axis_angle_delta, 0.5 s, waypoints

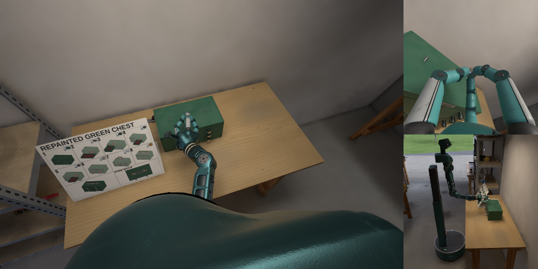R 569 -187 241, 93 -37 2, -35 -87 36, 12, tips 0 -12 151, 12 7 152, -15 9 152. Base. Head -26 57. Camera 88 -30 876, 49 -23 -84, -43 -90 0

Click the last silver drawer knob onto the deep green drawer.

position: 0.3 0.0 -0.2; rotation: 0.06 1.00 0.01 0.2; gripper: 2.2; thumb: -0.1 2.4 -1.5; index: -3.4 -1.5 -2.7; middle: 3.6 -1.9 -3.0
base: -2.3 0.0 0.5
